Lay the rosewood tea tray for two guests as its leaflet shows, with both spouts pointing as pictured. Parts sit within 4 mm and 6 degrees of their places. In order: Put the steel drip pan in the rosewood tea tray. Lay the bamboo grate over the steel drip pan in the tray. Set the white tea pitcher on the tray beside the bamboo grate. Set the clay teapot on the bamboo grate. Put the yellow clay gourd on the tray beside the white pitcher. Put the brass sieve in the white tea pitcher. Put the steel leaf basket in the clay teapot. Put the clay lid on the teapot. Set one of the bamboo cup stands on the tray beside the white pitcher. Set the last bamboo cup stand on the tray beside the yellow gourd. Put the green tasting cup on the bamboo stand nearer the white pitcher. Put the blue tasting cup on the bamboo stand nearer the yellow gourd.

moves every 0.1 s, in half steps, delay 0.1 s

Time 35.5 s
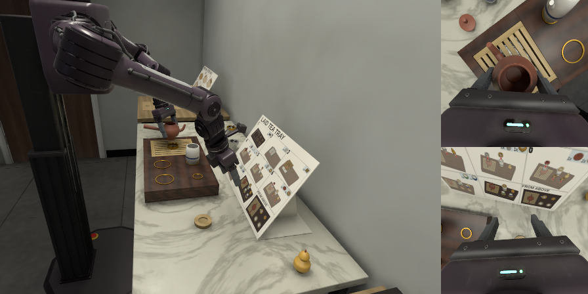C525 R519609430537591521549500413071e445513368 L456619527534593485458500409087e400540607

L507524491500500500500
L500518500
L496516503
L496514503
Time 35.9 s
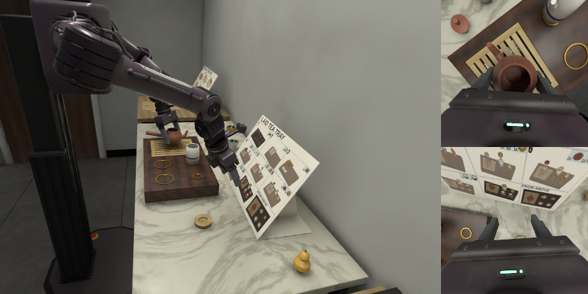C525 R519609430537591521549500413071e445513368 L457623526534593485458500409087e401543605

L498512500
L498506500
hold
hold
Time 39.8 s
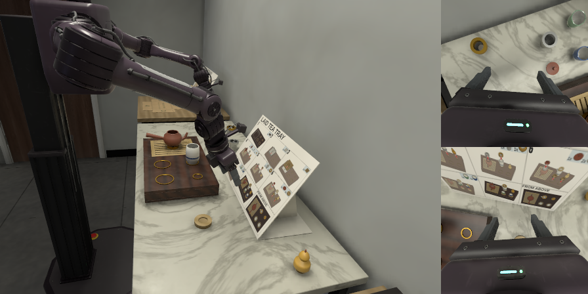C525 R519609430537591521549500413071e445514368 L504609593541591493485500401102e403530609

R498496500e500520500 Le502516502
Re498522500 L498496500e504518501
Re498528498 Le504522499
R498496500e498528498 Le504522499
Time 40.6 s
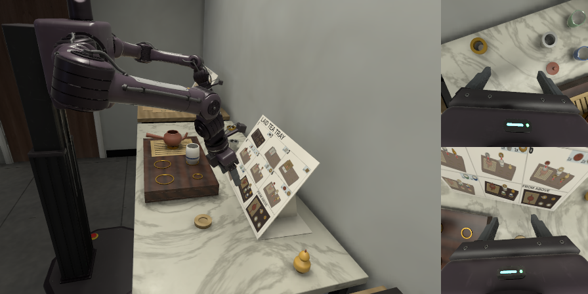C525 R519609430537591521549500413071e441527366 L504609593542591493485499401102e402539611

Re500538500 Le506530499
Re502534502 Le506528499
Re504532501 Le506526499
Re504532501 Le508526499
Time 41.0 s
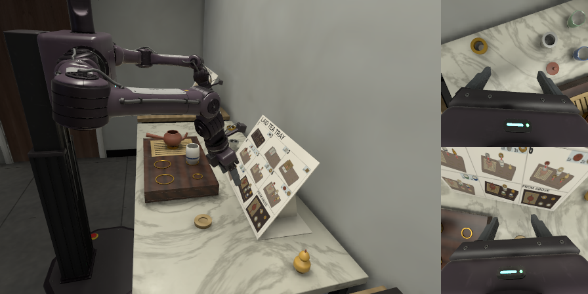C525 R519609430537591521549500413071e440535365 L504609593542591494486500401102e402546611

Re505530503 Le508524499
Re505524503 Le508522499
R498500498e507520503 L498500500e508518499
Re507516503 Le506514497
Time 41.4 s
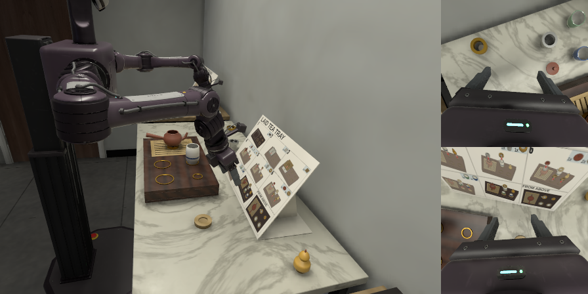C525 R519609430537591521549500413071e439541365 L504609593541591493486499401102e403550611

hold
Re507504503 Le506506497
R498500500
hold
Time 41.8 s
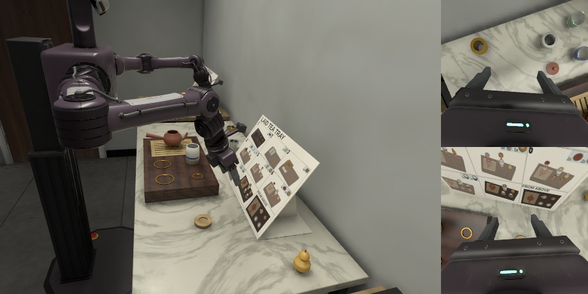C525 R519609430537591521549500413071e439542365 L504609593541591493485499401102e403552611

hold
R515502480500506500483 L508510515502496498476
R532508457500514500500 L521522533501490496500
R550512438500522498500 L533534550499482494500
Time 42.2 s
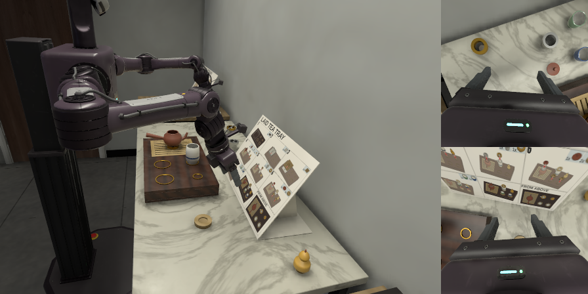C525 R523610425538591519544500410069e440542365 L506612597543590496489500401102e404552611

R560512423500528498500 L539540561499474492500
R563510416502532498500 L542538567501470490500
R563508416501536496500 L540534571503468490500
R559506417499538496500 L538534569503470490500
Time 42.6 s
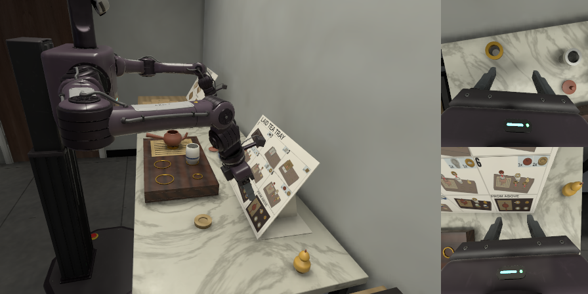C525 R535613410542590511525501403054e442543366 L515620610548588504508500400078e408556609

R557504417499536496500 L538536565503472492500
R557502417499536496500 L530536544501480494500
R559500415499536496500e540490527 L523532519501488496500
R559506417498534498500 L511518507
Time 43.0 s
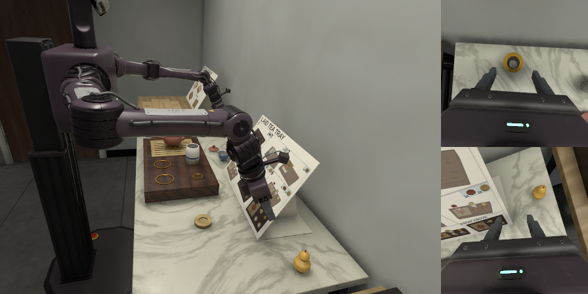C525 R551614389545589497493501400054e448542370 L523629622550585514526500403078e414560605

R560510423497530496500
R545524447499522496500
R528530472500514498500
R513518490
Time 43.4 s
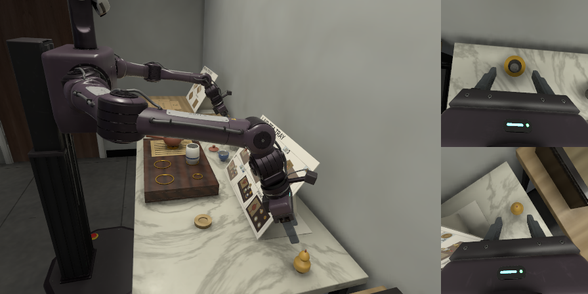C525 R561618376545589490477500403054e457543376 L524629622551585515526501404078e414560605

R502504500
hold
hold
hold
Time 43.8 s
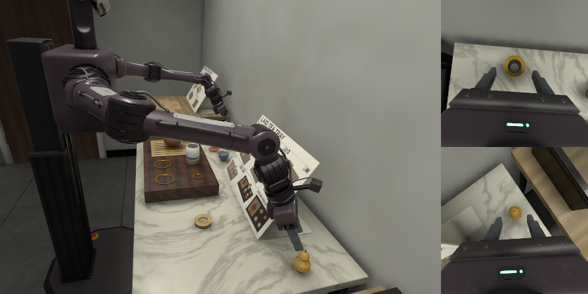C525 R562620376545588489475500403054e457543377 L524629622551585515526501404078e414560605

R506520499500502500500
R514544498
R523558495
R527556492500500500460
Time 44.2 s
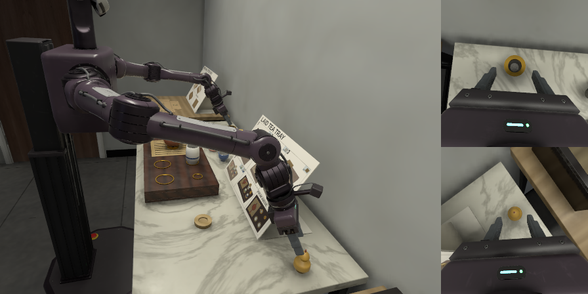C525 R565627375545588488474500403054e462546381 L524629622551585515526501404078e414560605

R518538496498500498460
R506516499498500498460
R500502500
R498498500502500500460
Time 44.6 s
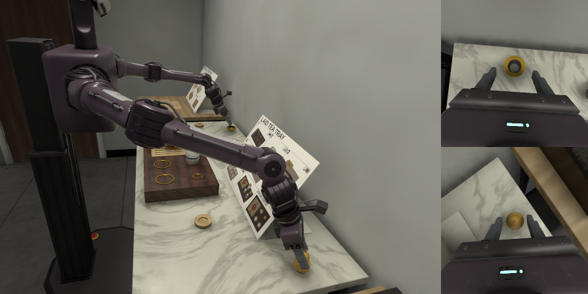C525 R569634374545588488474499403039e465549385 L524629622551585515526501404078e414560605

R496498501500500500468
hold
R496498501500500500500
hold
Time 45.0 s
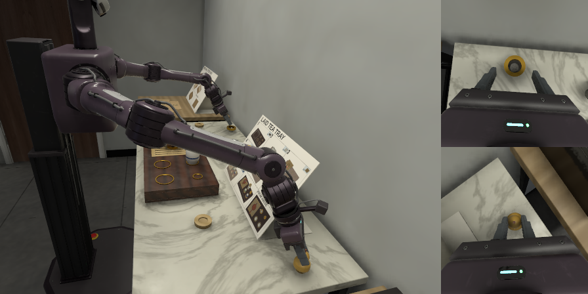C525 R569634374545588488474500403028e465549385 L524629622551585515526501404078e414560605

hold
R494482503500498500500
R487464508500494500500
R465450523500486500500
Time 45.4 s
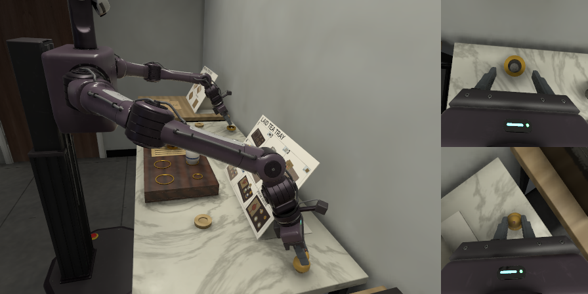C525 R568632374545588488476500403028e464547383 L524629622551585515526501404078e414560605

R439448537500476500500
R424454549500470500500
R419464556500466500500
R424470559500462500500
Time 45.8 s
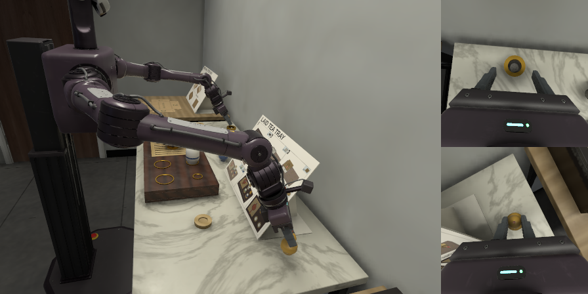C525 R555622383547588497495499400028e448544370 L524629622551585515526501404078e414560605

R429474558500462500500
R432478560500462502500
R433480558502462502500
R437480557502464500500
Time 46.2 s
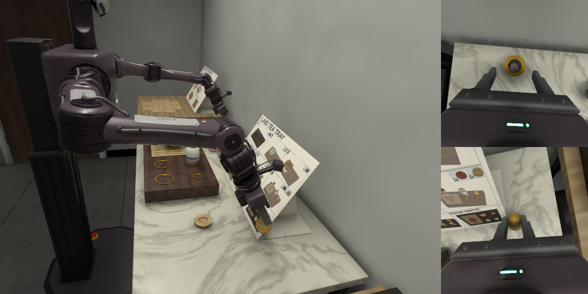C525 R538617397545588512527499404028e437545364 L524629622551585515526501404078e414560605

R437482557500464500500
R440484559500464500500
R442486559500464502500
R442486561500462502500
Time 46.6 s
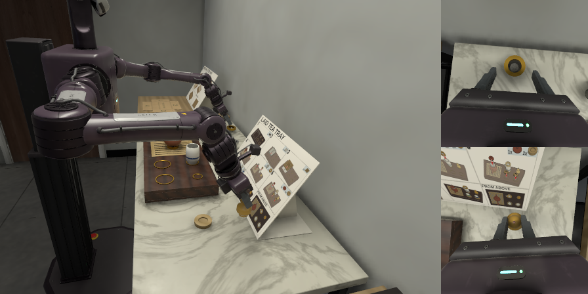C525 R526614409541588523549499413028e430546361 L524629622551585515526501404078e414560605

R442486561500462500500
R442486561502464500500
R442488565502464500500
R443488567500464500500
